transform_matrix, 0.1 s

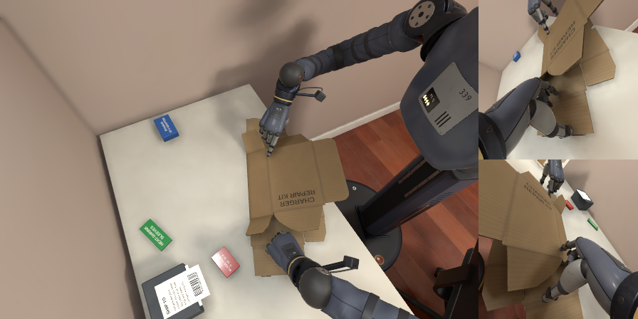R 459 -119 51, -1 3 -100, 54 84 3, 70, tips 15 -12 123, 16 103 125, 6 44 74, -10 40 67, -21 39 59. L 488 239 16, 4 1 -100, -25 97 -1, 52, tips 18 -1 124, 15 -91 125, 6 -43 74, -10 -41 66, -22 -39 60. Base. Camera 623 380 776, -4 -52 -85, -100 9 0
right matrix: -0.840 0.542 -0.007 0.459 0.541 0.840 0.035 -0.119 0.025 0.025 -0.999 0.051; gripper: 0.070; thumb: 0.015 -0.012 0.123; index: 0.016 0.103 0.125; middle: 0.006 0.044 0.074; ring: -0.010 0.040 0.067; little: -0.021 0.039 0.059
left matrix: -0.966 -0.255 0.043 0.488 -0.255 0.967 0.006 0.239 -0.043 -0.005 -0.999 0.016; gripper: 0.052; thumb: 0.018 -0.001 0.124; index: 0.015 -0.091 0.125; middle: 0.006 -0.043 0.074; ring: -0.010 -0.041 0.066; little: -0.022 -0.039 0.060
base: 0.000 0.000 0.000

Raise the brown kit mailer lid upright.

right matrix: -0.851 0.523 -0.046 0.455 0.523 0.852 0.000 -0.117 0.039 -0.024 -0.999 0.038; gripper: 0.055; thumb: 0.015 -0.011 0.123; index: 0.022 0.092 0.128; little: -0.020 0.039 0.059
left matrix: -0.967 -0.252 0.028 0.486 -0.251 0.968 0.025 0.241 -0.033 0.017 -0.999 0.003; gripper: 0.048; thumb: 0.018 -0.004 0.125; index: 0.016 -0.089 0.126
